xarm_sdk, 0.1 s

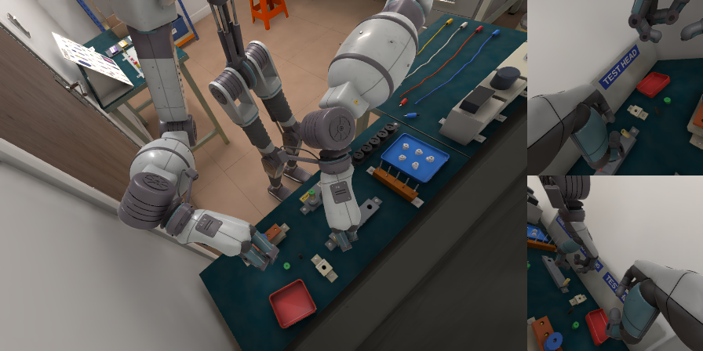R 438 -529 965, 40 -4 -92, 90 23 38, 14, tips 24 34 133, 26 82 135, 8 54 93. L 533 -361 880, 5 -5 -100, -74 67 -7, 11, tips 24 -36 133, 26 -80 135, 9 -54 92. Camera 612 -537 1470, -47 29 -83, 78 58 -24
right.set_servo_cartesian([438.5, -528.7, 964.7, 157.7, 7.4, 101.6])
right.set_gripper_position(101)
right.move_thumb(24.3, 33.9, 133.2)
right.move_index(26.0, 82.5, 134.8)
right.move_middle(8.4, 54.4, 93.1)
left.set_servo_cartesian([532.7, -361.2, 879.8, -175.7, -0.3, -132.1])
left.set_gripper_position(75)
left.move_thumb(24.4, -36.2, 133.2)
left.move_index(25.9, -80.0, 135.5)
left.move_middle(8.7, -54.2, 92.4)

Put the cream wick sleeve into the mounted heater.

right.set_servo_cartesian([438.8, -528.4, 965.3, 157.5, 7.4, 101.6])
right.set_gripper_position(104)
right.move_thumb(24.4, 33.0, 133.6)
right.move_index(25.8, 83.0, 135.3)
right.move_middle(8.4, 54.4, 93.7)
left.set_servo_cartesian([539.1, -369.4, 855.2, -174.6, 0.3, -129.4])
left.set_gripper_position(77)
left.move_thumb(24.5, -35.8, 133.2)
left.move_index(26.3, -79.1, 135.4)
left.move_middle(8.7, -54.3, 92.1)
